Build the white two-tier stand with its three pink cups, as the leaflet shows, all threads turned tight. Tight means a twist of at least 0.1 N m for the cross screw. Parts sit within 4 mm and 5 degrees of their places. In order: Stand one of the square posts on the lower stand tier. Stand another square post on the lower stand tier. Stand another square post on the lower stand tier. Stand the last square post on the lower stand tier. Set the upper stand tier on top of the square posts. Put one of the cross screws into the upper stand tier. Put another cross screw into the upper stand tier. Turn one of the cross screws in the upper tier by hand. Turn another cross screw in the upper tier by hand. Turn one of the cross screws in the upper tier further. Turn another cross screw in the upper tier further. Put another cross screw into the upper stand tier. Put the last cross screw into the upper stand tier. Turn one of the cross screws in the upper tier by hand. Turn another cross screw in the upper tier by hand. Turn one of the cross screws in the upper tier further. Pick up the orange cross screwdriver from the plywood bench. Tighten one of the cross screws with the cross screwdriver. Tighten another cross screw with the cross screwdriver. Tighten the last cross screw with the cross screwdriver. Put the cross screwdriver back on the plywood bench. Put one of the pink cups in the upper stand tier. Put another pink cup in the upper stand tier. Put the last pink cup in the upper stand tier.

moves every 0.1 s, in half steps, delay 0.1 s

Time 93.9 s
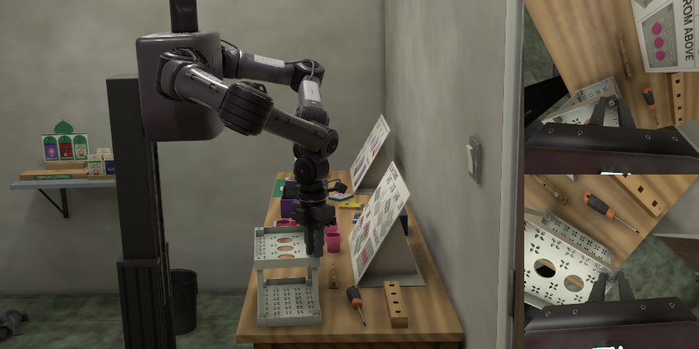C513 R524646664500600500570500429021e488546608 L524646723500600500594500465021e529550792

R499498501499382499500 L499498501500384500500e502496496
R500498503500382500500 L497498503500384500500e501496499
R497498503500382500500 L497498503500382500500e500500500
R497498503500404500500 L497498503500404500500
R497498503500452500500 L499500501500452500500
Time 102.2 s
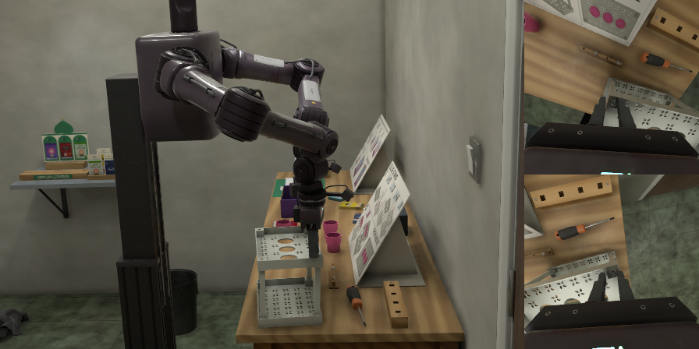C513 R524646664500600500495500400020e486548608 L524646723500600499532499405021e529550792

R499500501500382500500e513484505 L499500501500382500500e500500497
R498500504500382500500 L499500501500382500500e499506501
R500500503500380500500 L499500499500382500500e500502500
R499500501500382500500 L499500501499382501500e500500500
R499500501500382500500 L499500501500382500500e500500500
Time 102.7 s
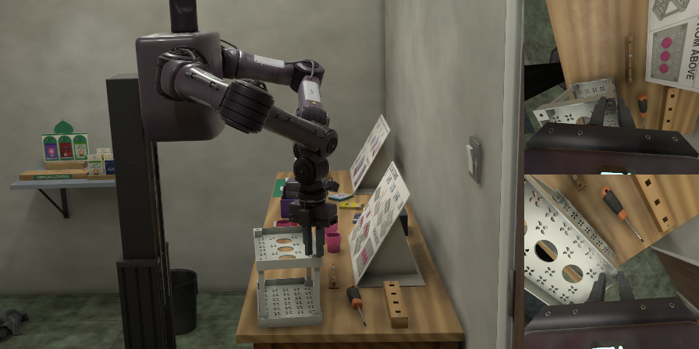C513 R524646664500600500582500443021e488544608 L524646724500600500597500477020e529551792

R497500503500382500500 L496500501500382500500e500500497
R496500501500384500500 L497500500500384500500e500502500
R499500501499418499500 L499500501500418500500e500500500
R500500500499466499500 L499500501500466500500
R499500501500492500500
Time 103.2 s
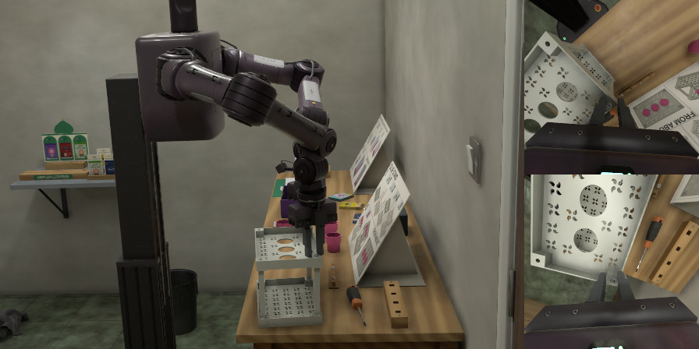C513 R524646664501600500591499541021e490541609 L524646724500600500569500572020e529550792

hold
hold
hold
R503498494500466500500 L499498496500464500500
R509498489500436500479 L499496490500436500479
R506498492500454500500 L499498493500454500500
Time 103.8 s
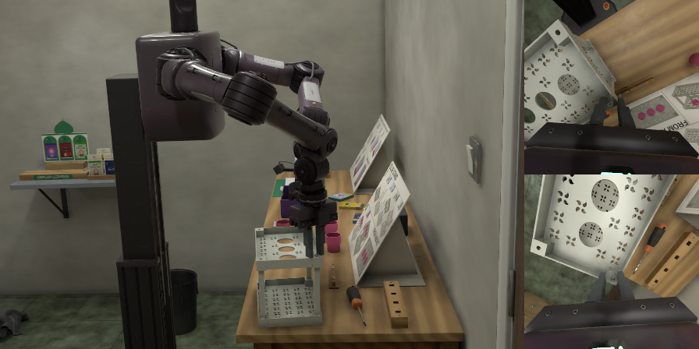C513 R524646664500600500586500551021e490541609 L524646723500600500560500580020e529551791

hold
L497498503499498499500
hold
L497498503
R500498503500508500500 L499498501500508500500
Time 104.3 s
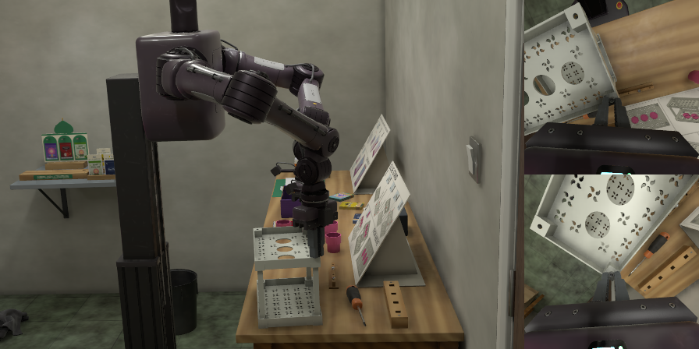C513 R525646662500600500574500568010e490540609 L524646722500600500543500590009e528553791

R499498501500548500500 L499498501500548500500e506482492
R497498503500592500500 L499498501500592500500
R497498503500612500500 L499498501500612500500
R499498501500614500500 L497498503500616500500e508468488
R500498503499614499500 L497498503499616499500
